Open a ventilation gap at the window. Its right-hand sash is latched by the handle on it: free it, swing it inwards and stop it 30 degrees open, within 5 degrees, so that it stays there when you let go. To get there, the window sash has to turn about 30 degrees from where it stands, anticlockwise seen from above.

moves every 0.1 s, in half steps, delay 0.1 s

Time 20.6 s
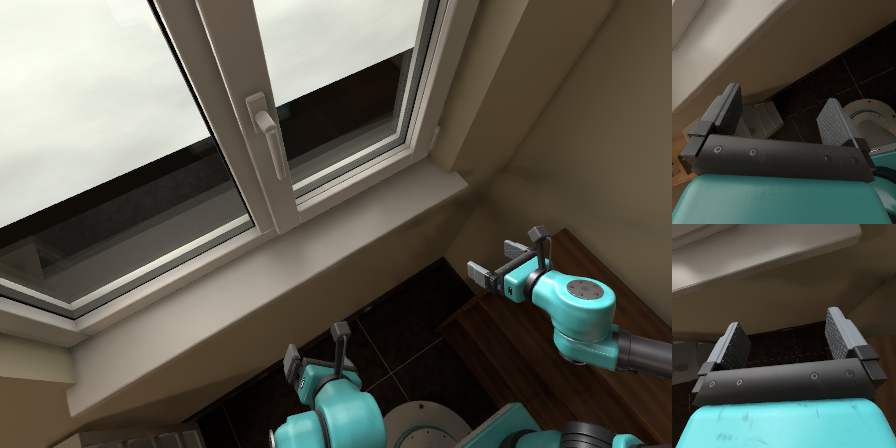C562 R581676324458559569587505549094 L487677273468577555589545489094

hold
L502490509504498499500
L503472519511496497500
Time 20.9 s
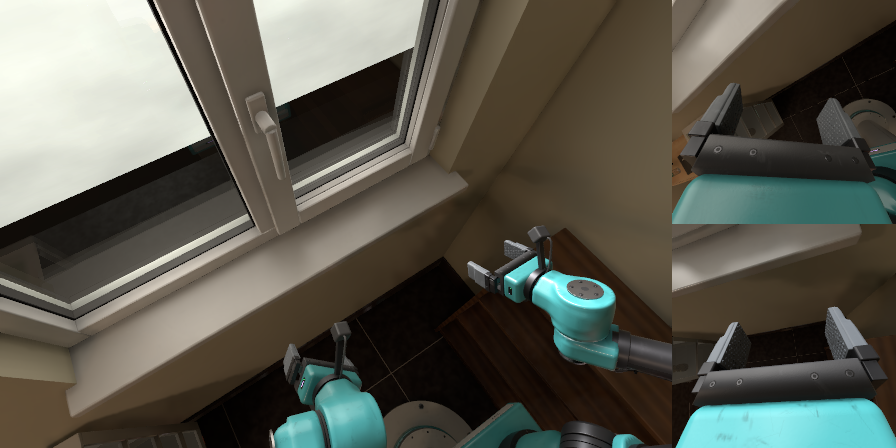C562 R581676324458559569587505549094 L487676273468577556589545490094

L505452535518492495500
L508434548524490494500
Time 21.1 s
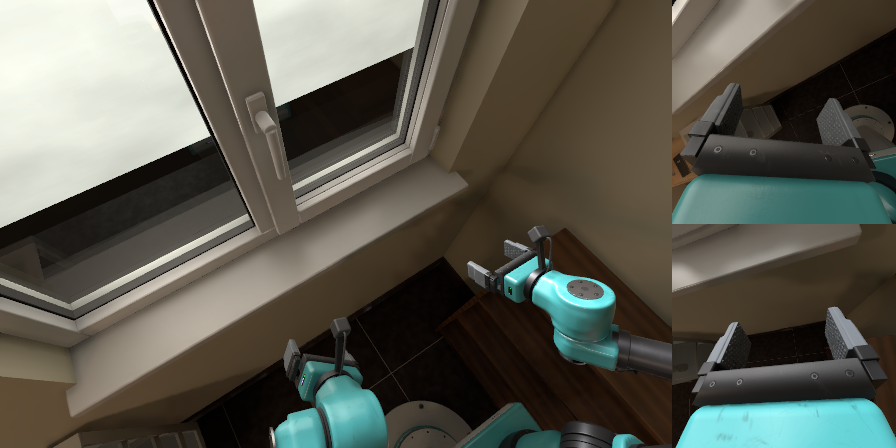C562 R581676324458559569587505549094 L488672275468574559590544494094

L509422558529488493500
L508412562533488493500
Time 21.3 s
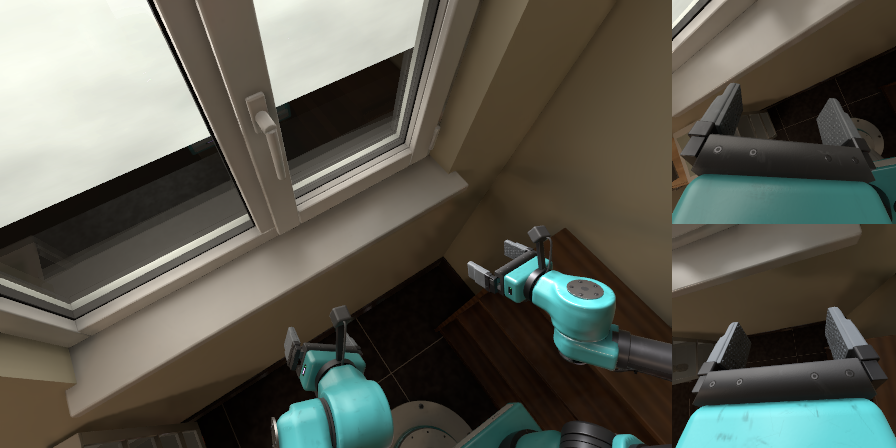C562 R582676324458559569587505549094 L488667280467570563590543500094

L507410566533486493500
L504412568533486493460
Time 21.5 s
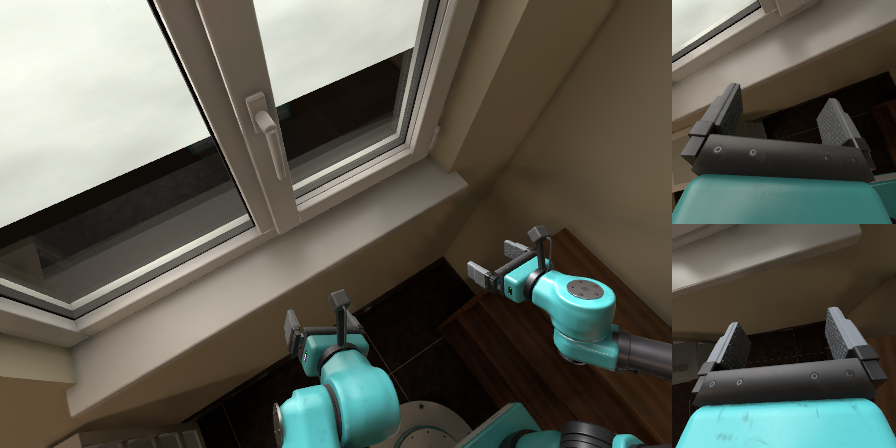C562 R581676324458559569587505549094 L489654288465561571592538512094

L503414571535486493460
L501414571535486493463
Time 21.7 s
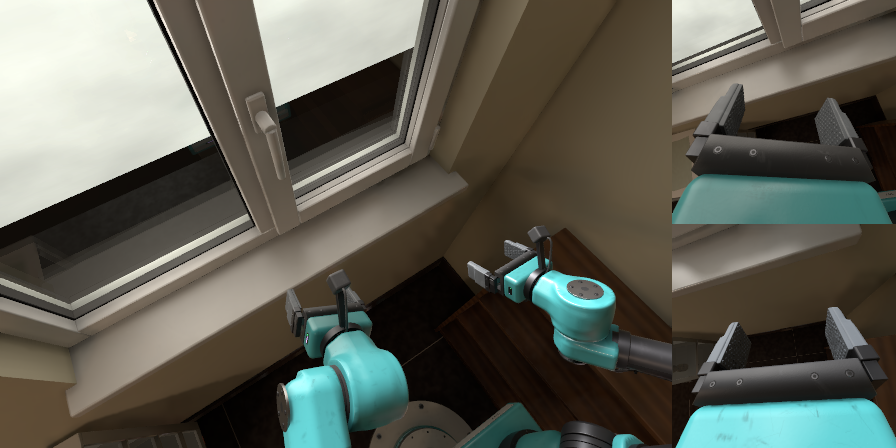C562 R581676324458559569587505549094 L490645296463553576592533522085

L501416573536486491500
L496420576536486491500
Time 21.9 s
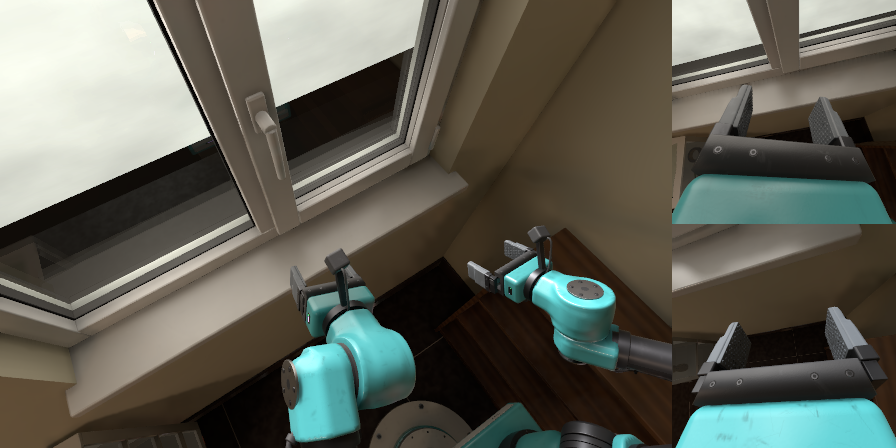C562 R581676324458559569587505549094 L490635304460544581591527531067

L491426578533486493500
L488430582533486493500
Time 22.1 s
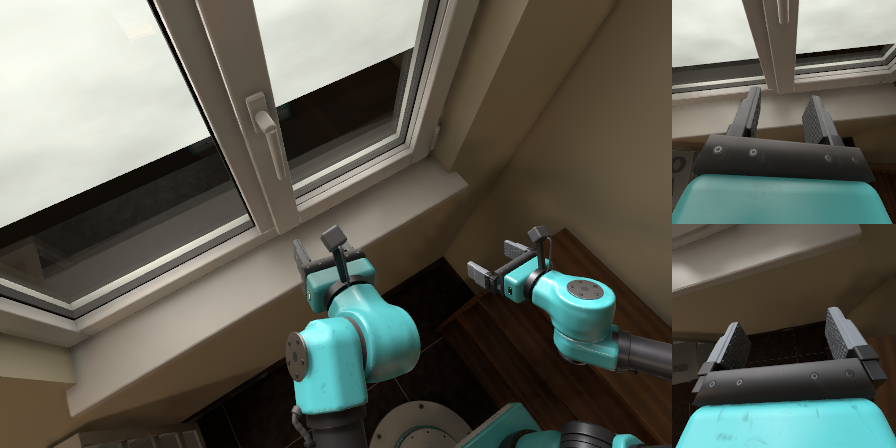C562 R581676324458559569587505549094 L489626313457534583590519539052

L481440582533488495500
L477456577530488496500
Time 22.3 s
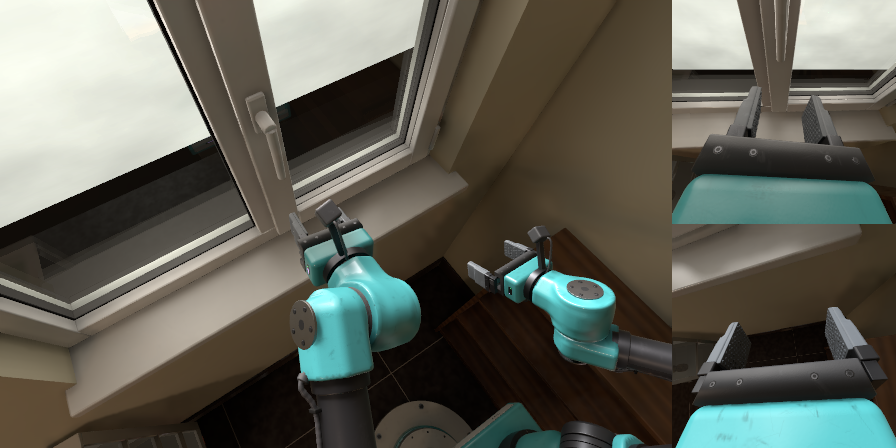C562 R581676324458559569587505549094 L487619322453525585588511545052

L475476561524490496500
L476490547518492497500
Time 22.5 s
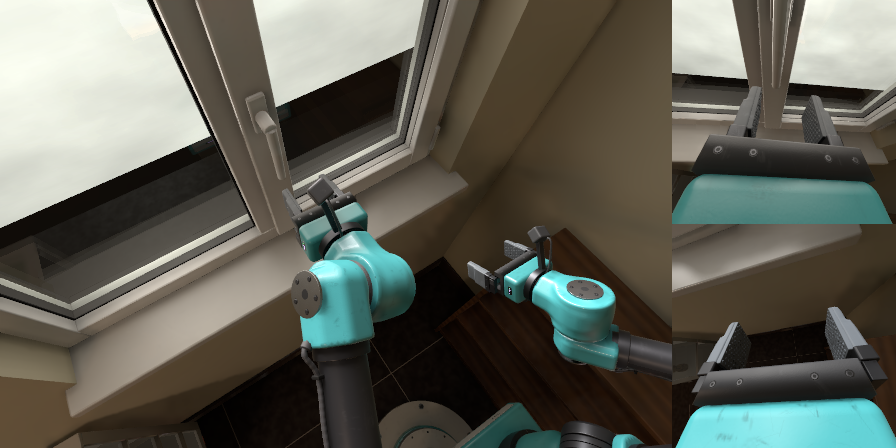C562 R582676324458559569587505549094 L485615330450517585587505550052

L481496530511496497500
hold
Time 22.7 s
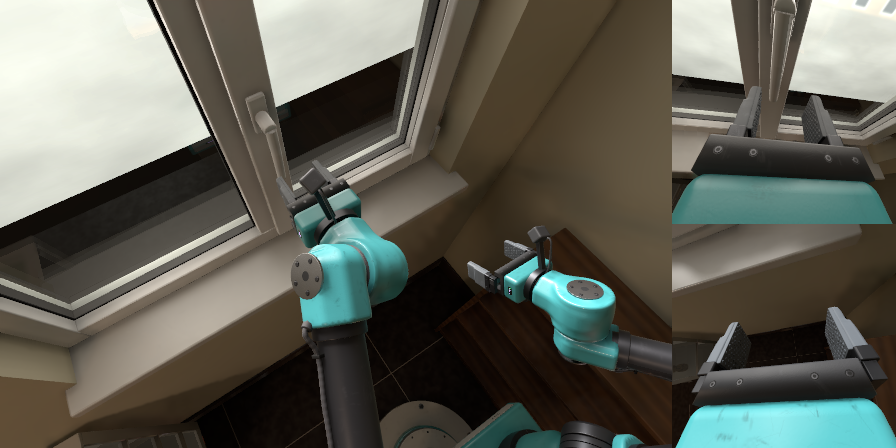C562 R581676324458559569587505549094 L482614334448513585585501552052

hold
hold
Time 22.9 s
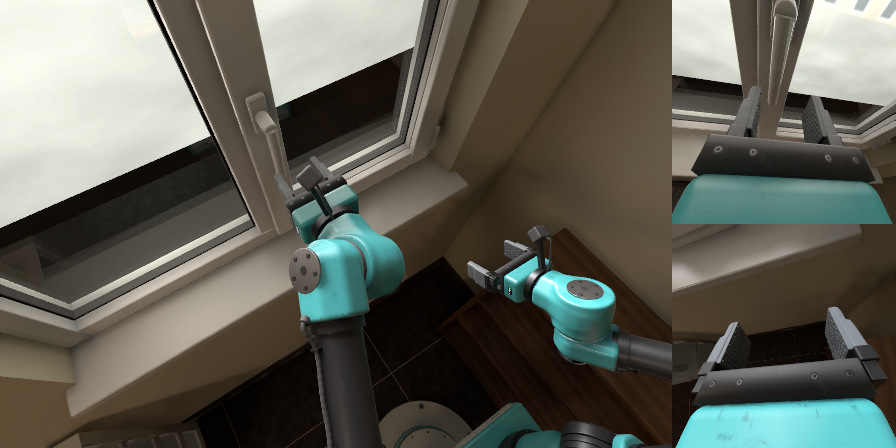C562 R581676324458559569587505549094 L482614335448512585585500552052

L497502503
L484506512
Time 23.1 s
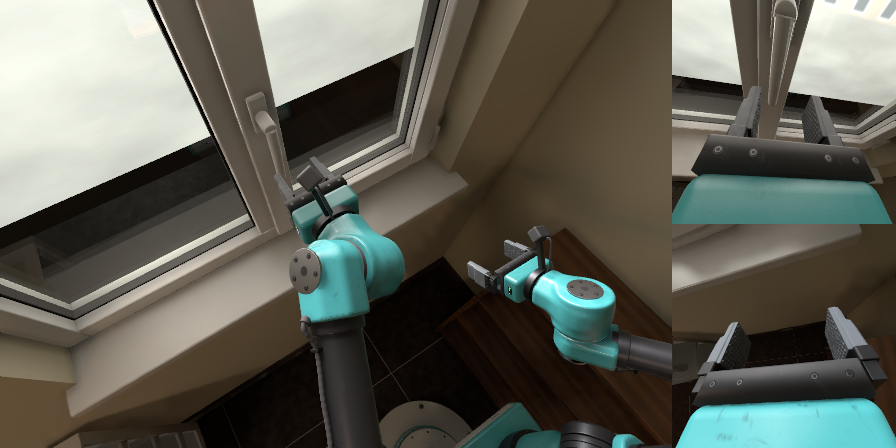C562 R581676324458559569587505549094 L482614335448512585585500552052

L468512526
L460516539
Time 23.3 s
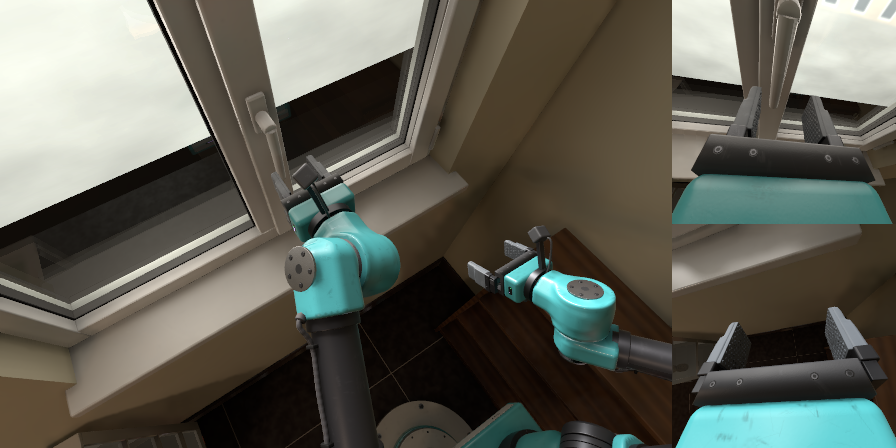C562 R581676324458559569587505549094 L479614337448512585585500552052

L463514544502500501484
L471510536
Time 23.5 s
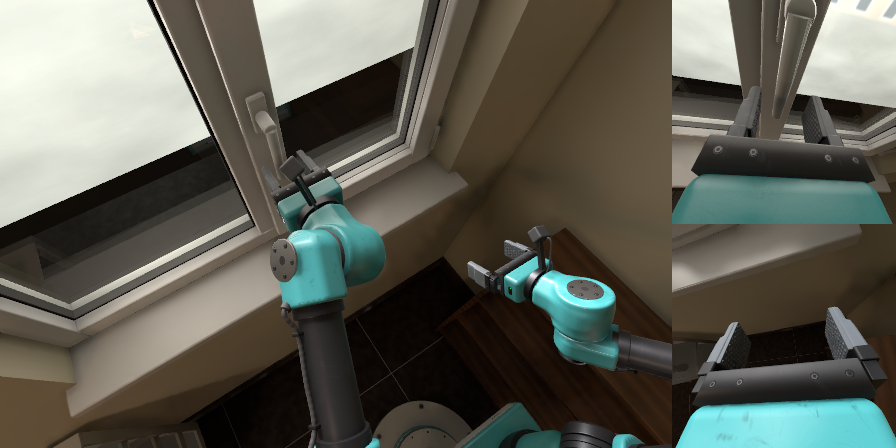C562 R582676324458559569587505549094 L475616341448513585585500552052

L480506526
L487502515
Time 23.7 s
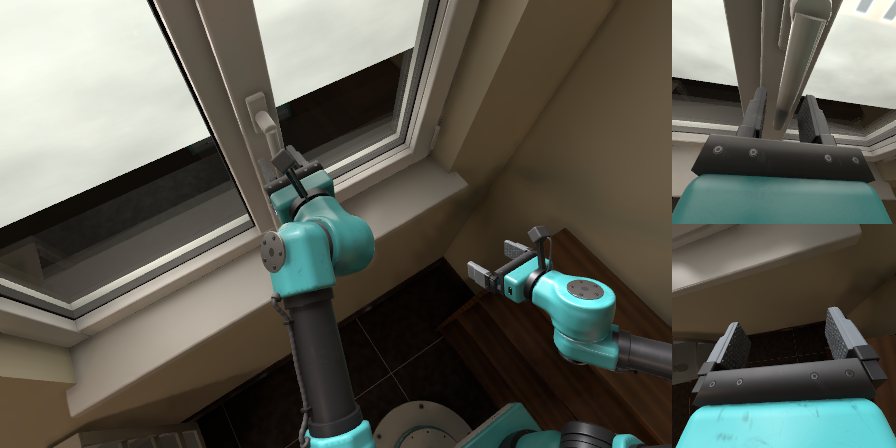C562 R582676324458559569587505549094 L472617345448512585585500552037

L495500509
L499500504
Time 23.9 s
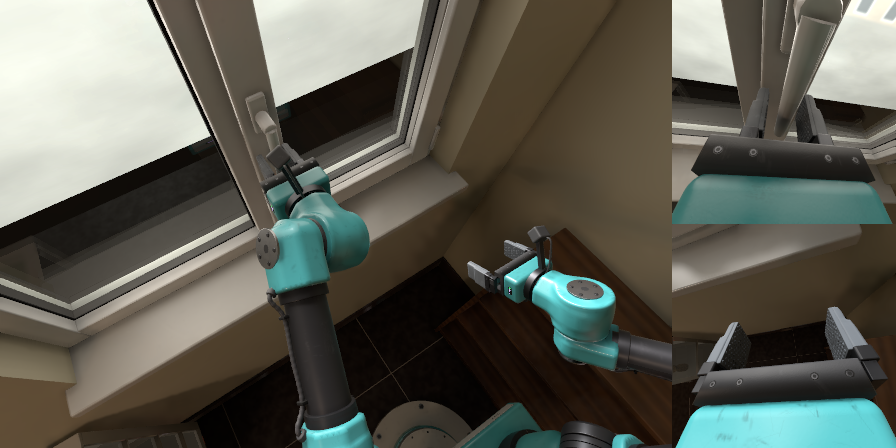C562 R581676324458559569587505549094 L471617346448512585585500552036

hold
L500500500500500500464
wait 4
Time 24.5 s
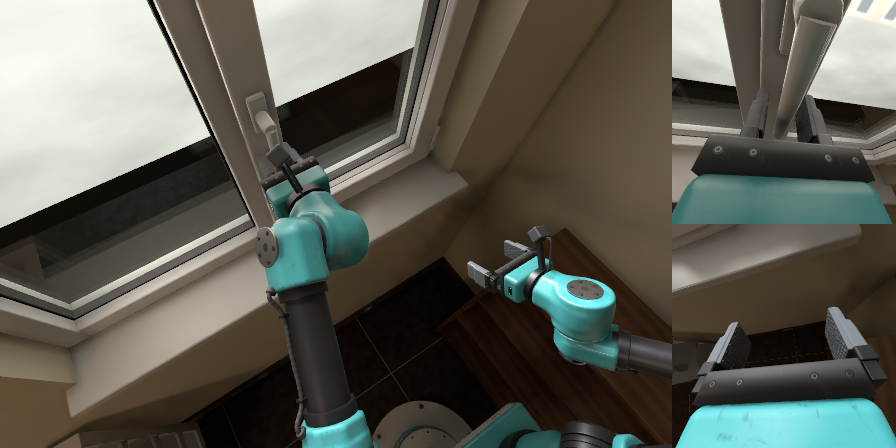C562 R581676324458559569587505549094 L471617347448512585585500552036

hold
hold
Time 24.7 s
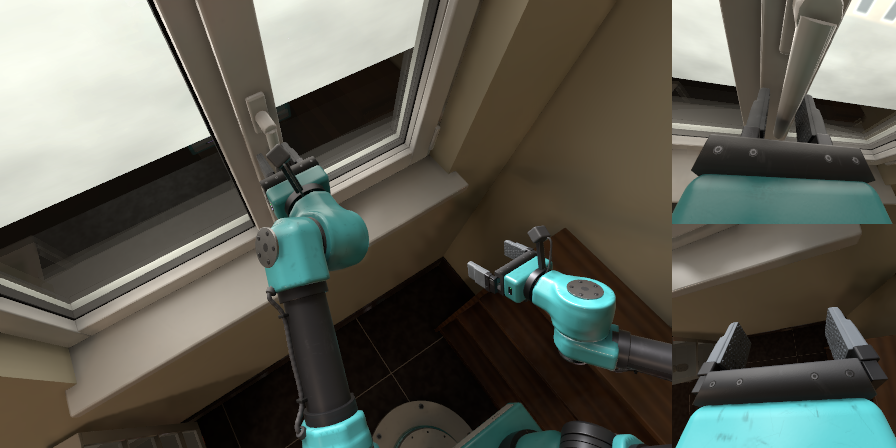C562 R581676324458559569587505549094 L471617347448512585585500552030

hold
hold
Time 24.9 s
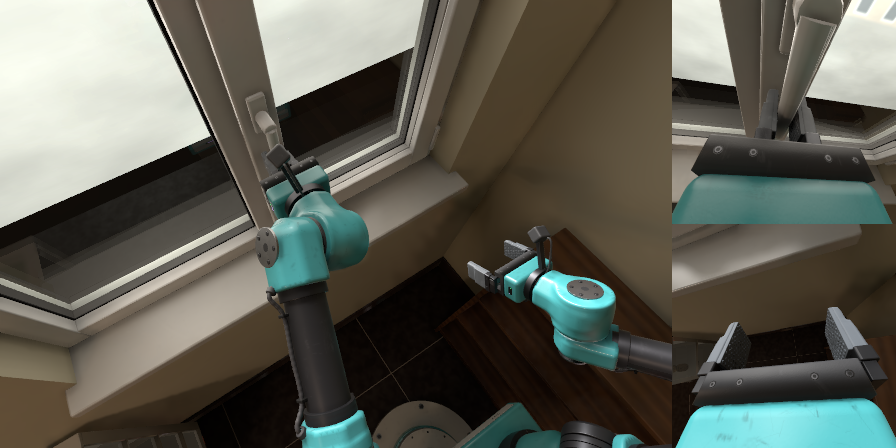C562 R581676324458559569587505549094 L471617347448512585585500552017

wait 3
L507500504505500489500
L516498509513500477500
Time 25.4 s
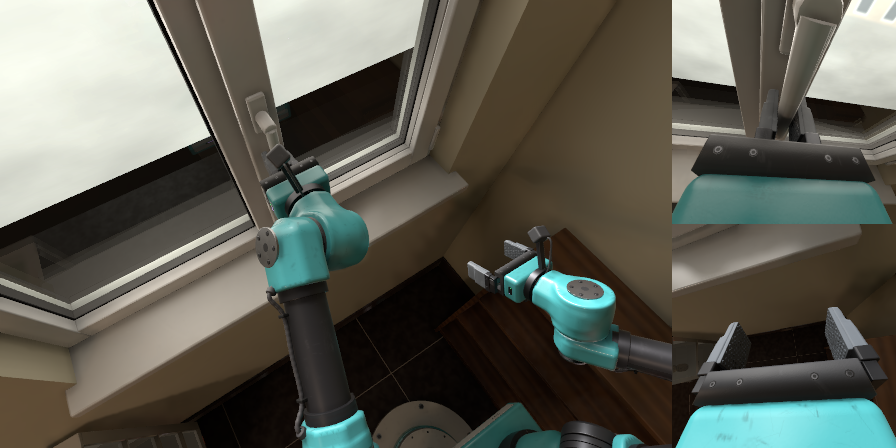C562 R581676324458559569587505549094 L471617347448512585585500552017

L531496517524500459500
L542490526534500445500
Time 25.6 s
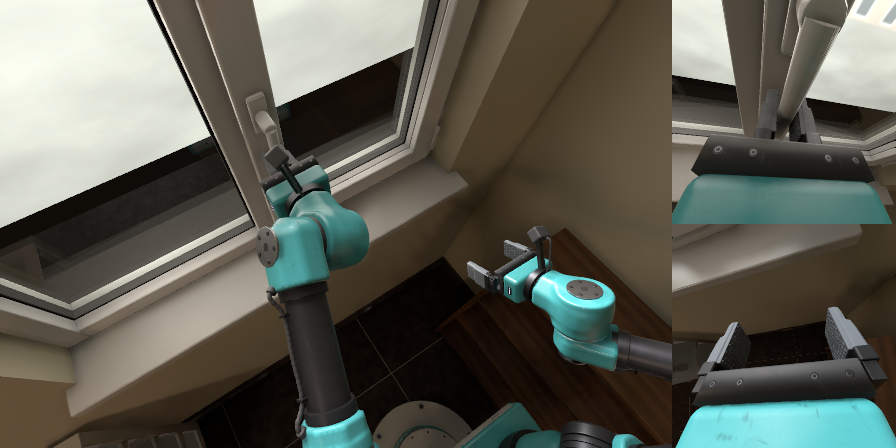C562 R581676324458559569587505549094 L471617347448512585585495553019

R502500501 L548484530538502438500
R500500500 L550476529539502434500
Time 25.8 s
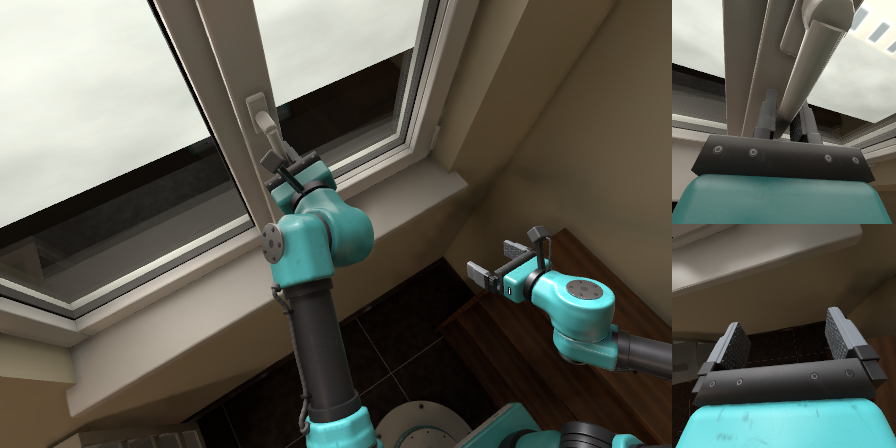C562 R581676324458559569587505549094 L474617349449512586582475552020

L546468527541502435500
L543462524541502435500
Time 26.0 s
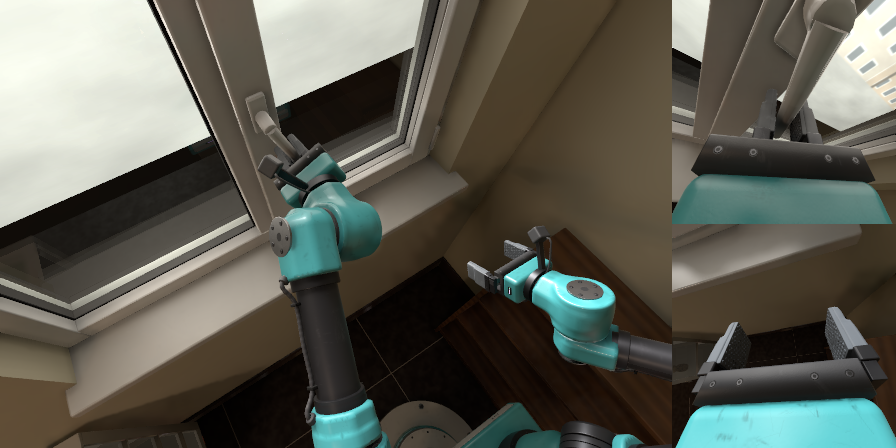C562 R581676324458559569587505549094 L478615351452511587574452547020

R502500501 L538456521541502435500
R502500501 L534450520543502435500
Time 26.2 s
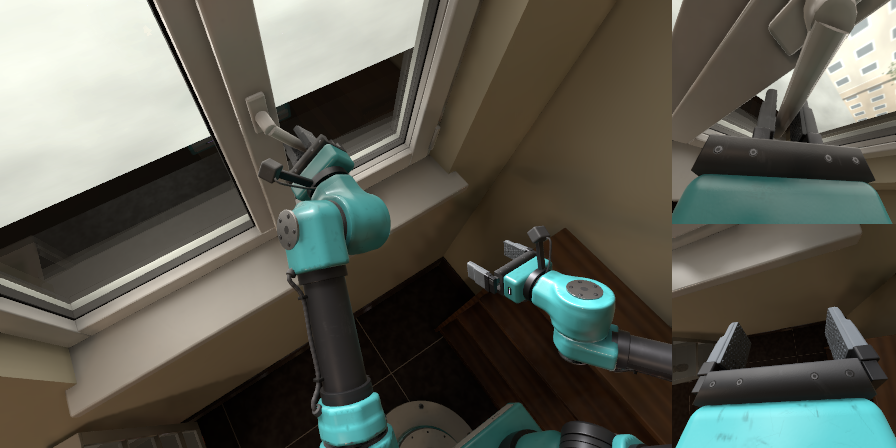C562 R581676324458559569587505549094 L482613354454510588561431539020

L527444514543502435500
L520442510542502437500
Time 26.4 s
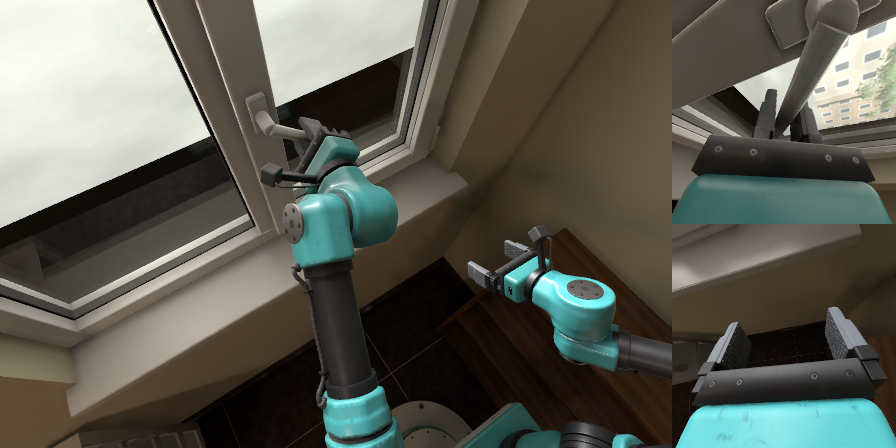C562 R582676324458559569587505549094 L485609356456507590544415529020

L515444506539502442500
L508440502534500451500
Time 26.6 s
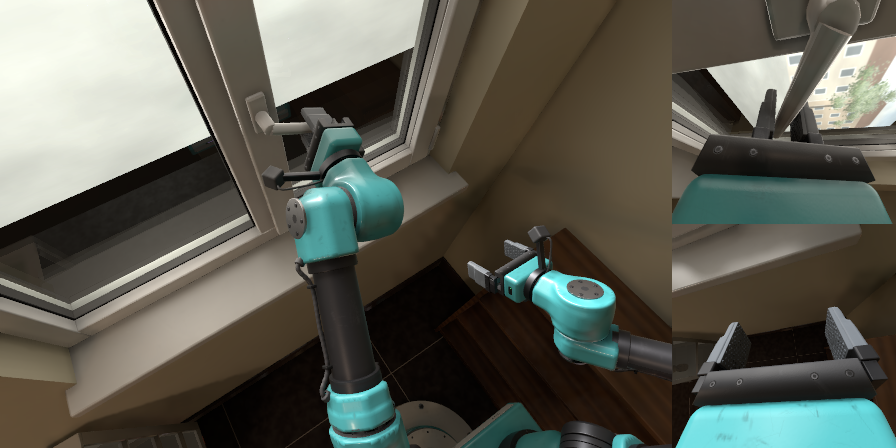C562 R582676324458559569587505549094 L487604357458505590525405517021

L502448499527500462500
L497462495520500472500
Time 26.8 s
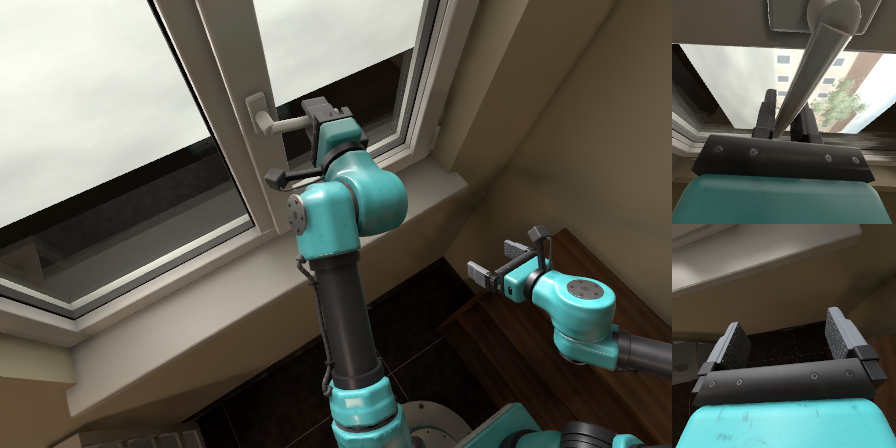C562 R582676324458559569587505549094 L489600358458503591509401507020

L495472495516500481500
L495478495
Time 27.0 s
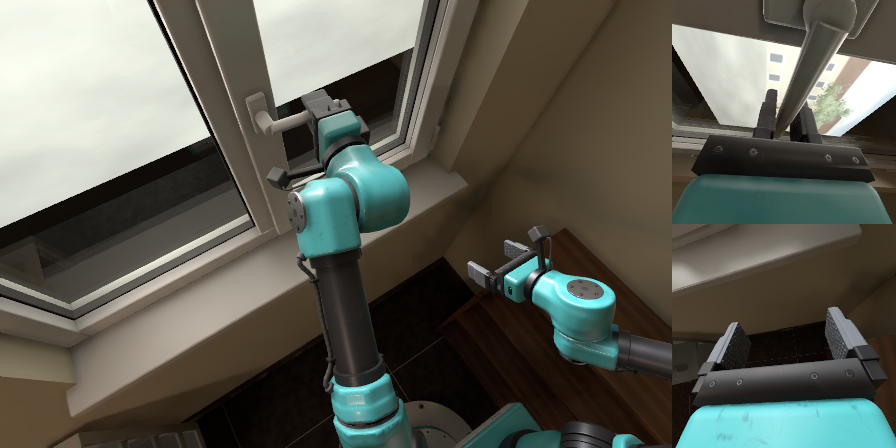C562 R582676324458559569587505549094 L489598358459502591502400503020

hold
hold
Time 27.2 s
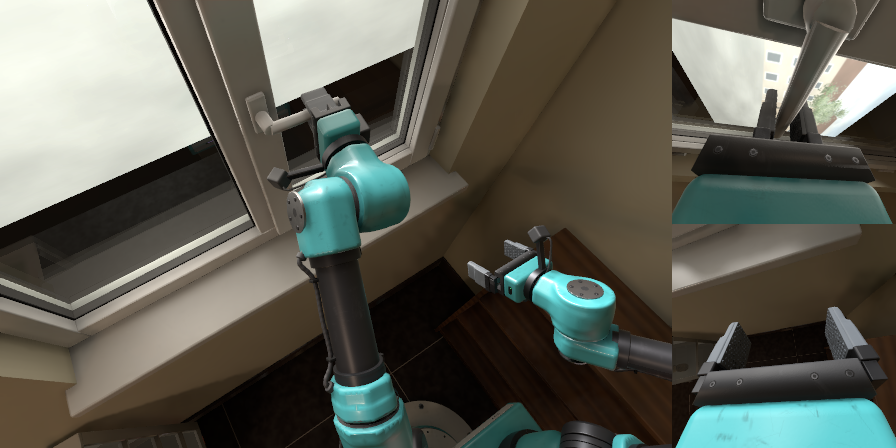C562 R581676324458559569587505549094 L489597358459501591498400500019

L497482489506496493500
L503482482508494494500
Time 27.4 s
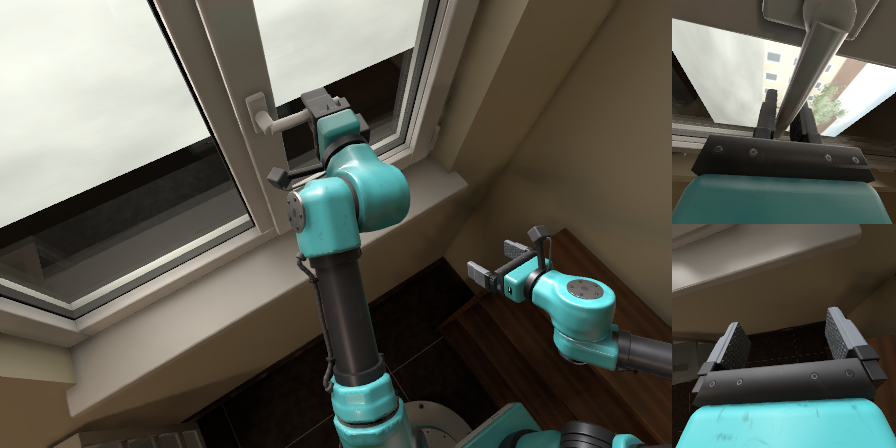C562 R581676324458559569587505549094 L489597358459501591499400500019

L512482472508490494500
L519482462508488494500
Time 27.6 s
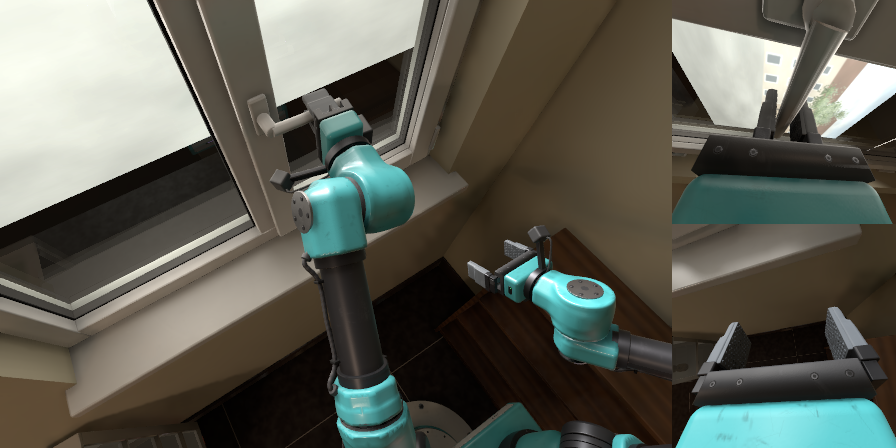C562 R582676324458559569587505549094 L490597357457501590499400500019

L530482452508484494500
L538484444506482493500
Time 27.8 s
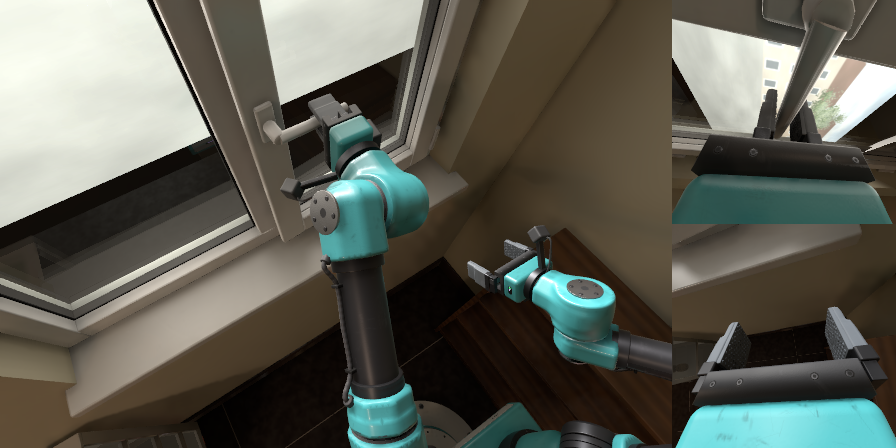C562 R581676324458559569587505549094 L493597353451500587499400499019

L548484441506480493500
L552488440506478493500
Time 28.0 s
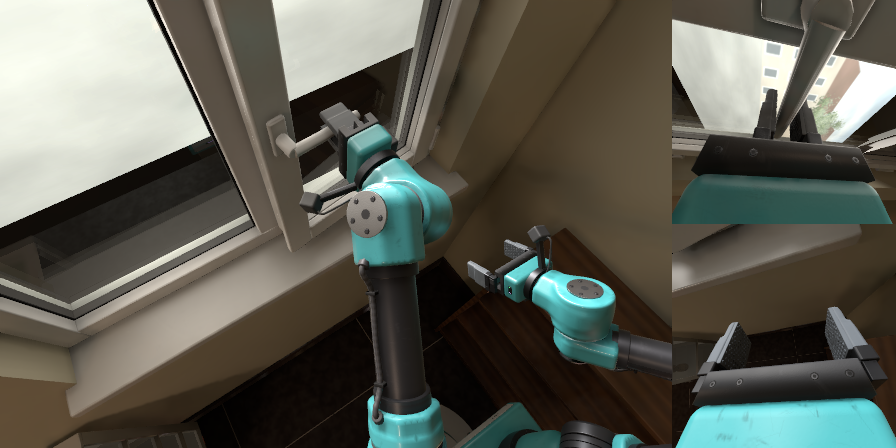C562 R582676324458559569587505549094 L497597348444500583499400499019

L556488441506478493500
L554488447506478493500
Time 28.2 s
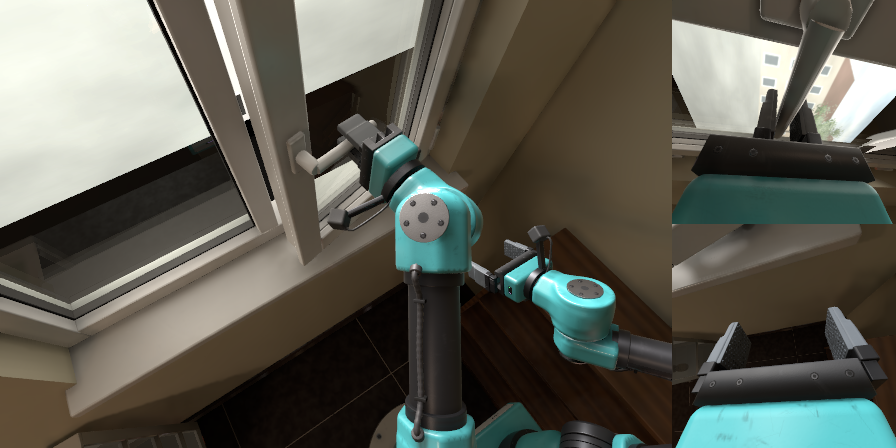C562 R582676324458559569587505549094 L504597341437499577500400499019

L558488450506478493500
L557490453506478493500
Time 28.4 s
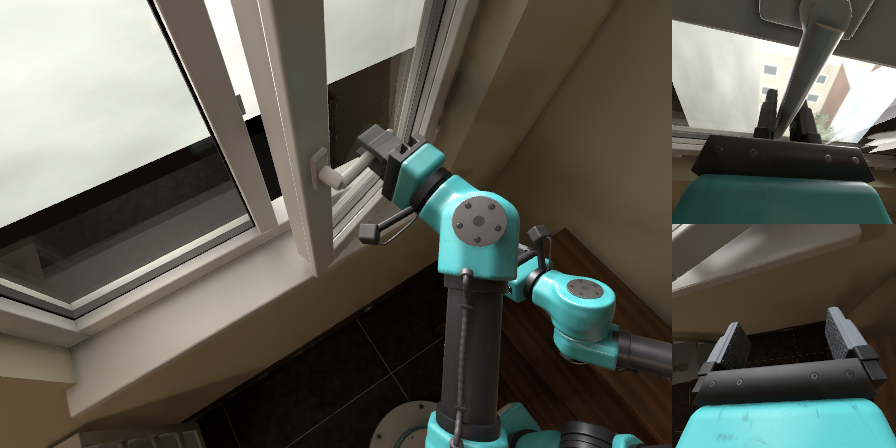C562 R582676324458559569587505549094 L510597336430499571500400498019

L553488459508480494500
L545488467508484494500
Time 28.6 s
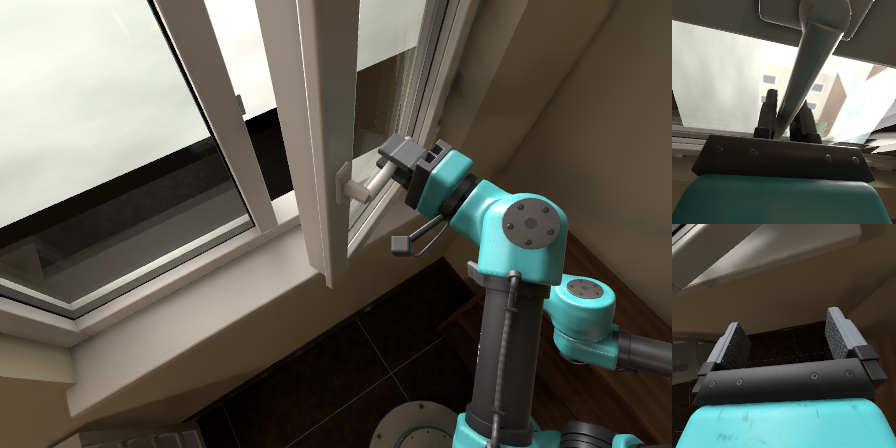C562 R582676324458559569587505549094 L517597332424499565500400498019

L532490474505490495500
L522490481505492495500
